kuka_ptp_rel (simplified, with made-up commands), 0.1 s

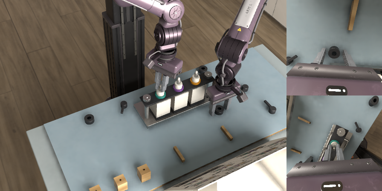R joints 119 19 -127 113 -62 11 59, 429 -107 1012, 7 -12 -99, -87 -49 0, 12. L joints 85 19 -112 77 -66 0 -31, 514 92 876, 0 0 -100, 0 -100 0, 52. Torso joints 812. Base. Camera 1178 -545 1933, -60 30 -74, 45 89 -1

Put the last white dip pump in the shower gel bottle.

R: GRIP(25.2)
L: PTP_REL {A1 0.01, A2 0.04, A3 0.00, A4 0.06, A5 0.01, A6 -0.02, A7 0.02}
L: GRIP(22.5)
